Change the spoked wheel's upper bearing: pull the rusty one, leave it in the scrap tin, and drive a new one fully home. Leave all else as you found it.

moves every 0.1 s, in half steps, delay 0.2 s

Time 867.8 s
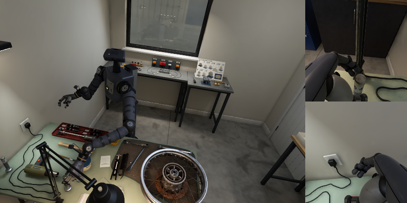C533 R330729548474557422405500532047t515516624i524577625m506578625r490540566l479539560e351755635 L393762404438577485477500597046t515484624i524423625m506422626r490460566l479460559e481716485

Lt500488500i500512500m500513500
Lt500488500i500512500
Lt500488500i500512500m500513500
Lt500490500i500506500m500506500
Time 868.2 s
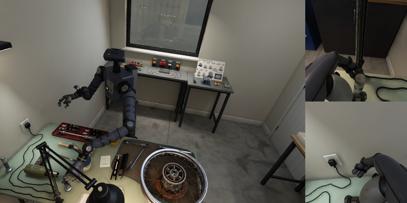C533 R330729548474557422405500532047t515516624i524577625m506578625r490540566l479539560e351755635 L393762404438577485477500597032t515477625i524430626m506430626r490460566l479460559e481716485

Lt500496500i500506500m500506500
Lt501492497i499505498m500505497
Lt503475489i497514494m499513493r500500498l500500498
Lt505462481i496520492m499518490r500500497
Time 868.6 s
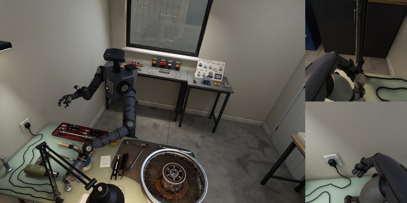C533 R330729548474557422405500532047t515516624i524577625m506578625r490540566l479539560e351755635 L393762404438577485477500597018t515470625i524437626m506438626r490460566l479460559e481716485

Li497518493l501500497
Lt506459477i497521491m499520489r500500497
Lt506460478r500500497l501499498
L500498500501500502500t505462480i498520492m498519490l500500498
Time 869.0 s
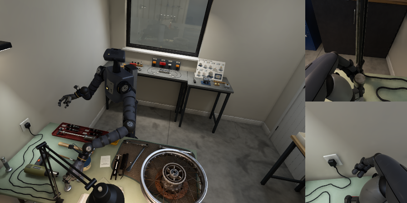C533 R330729548474557422405500532047t515516624i524577625m506578625r490540566l479539560e351755635 L393762404438577485477500597014t515468624i523439625m506439625r490460563l479460557e481716485

Lt504464482i499519492r500500497l500500498
Lt504467484i498517493m497518491l500500498
Lt504470486i497516494m500516492r500500497l500499498
Lt504471488i497515495m500515493l500499498
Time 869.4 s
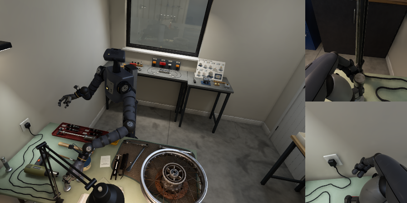C533 R330729548474557422405500532047t515516624i524577625m506578625r490540566l479539560e351755635 L393762404437576486477500597014t515467623i524439625m505439625r491460560l479460555e481716485

Lt503472488r499499498l500499498
L501496502t503473489i498514495m499514493
Lt503474490m500514494l500499499
Lt503475490r500498499
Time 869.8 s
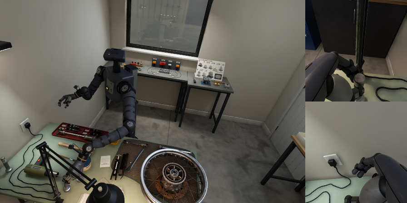C533 R330729548474557422405500532047t515516624i524577625m506578625r490540566l479539560e351755635 L393762404437576485477500597014t515468623i524438625m505439625r490460557l478459552e481716485

hold
Li498513495
L500496500t503473489r500499499
L500492500
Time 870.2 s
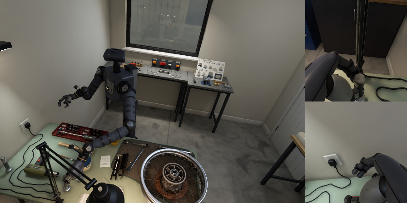C533 R330729547474557422405500532047t515516624i524577625m506578625r490540566l479539560e351755635 L393762404437576486477500597014t515468624i524439625m506439625r490458556l478458551e481715485

L501486502
L501478502
L501468502
L501454502
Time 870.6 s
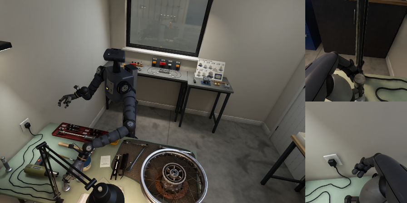C533 R330729547474557422405500532047t515516624i524577625m506578625r490540566l479539560e351755635 L393760404437576485477500597014t514468624i524439625m506439625r490457556l478458551e481715484

L500438500t504473489i497514495m499514493
L500424500e508468491
L501412502e507464489
L501402502t504472488i498515494m500514493e505464490
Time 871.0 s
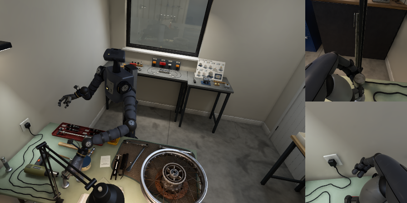C533 R330729547474557422405500532047t515516624i524577625m506578625r490540566l479539560e351755635 L393749404437576485477500597014t514468624i524439625m505439625r490457556l478458551e483712484

L501402502
L501412502
L500434500t505471488i497515494m500515493
L500456500
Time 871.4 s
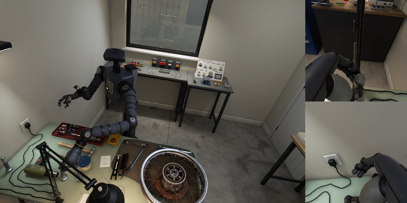C533 R330729548474557422405500532047t515516624i524577625m506578625r490540566l479539560e351755636 L393731404437576485477500597014t514468624i524439625m505439625r490457556l478458551e484704481

L500476500
L500488500
hold
L501498502
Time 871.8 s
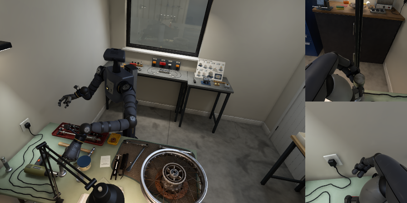C533 R330729547474557422405500532047t515516624i524577625m506578625r490540566l479539560e351755635 L393721404437576486477500597014t514468624i524439625m505439625r490457556l478458551e483701481

hold
L508498504500498500500
L519498506500494500500
L540494512500490500500
L564492521500484500500
